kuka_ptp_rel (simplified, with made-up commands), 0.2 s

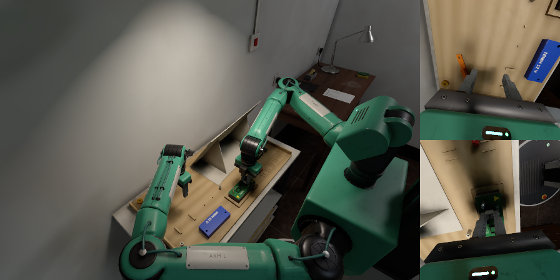R joints 103 25 -104 124 -85 76 11, 413 -38 83, 0 1 -100, -100 6 0, 17. L joints 101 44 -99 102 97 -87 -35, 588 211 126, 0 0 -100, -100 5 0, 57. Torso joints 521. Camera 137 567 882, 47 -59 -65, -79 -62 -1

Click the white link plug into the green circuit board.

R: PTP_REL {A1 0.75, A2 0.05, A3 0.01, A4 0.00, A5 0.79, A6 -0.08, A7 -0.23}
R: GRIP(0.0)
L: PTP_REL {A1 0.27, A2 -0.03, A3 0.14, A4 -0.10, A5 0.27, A6 -0.29, A7 -0.07}
SET_torso({t1 -3.6})
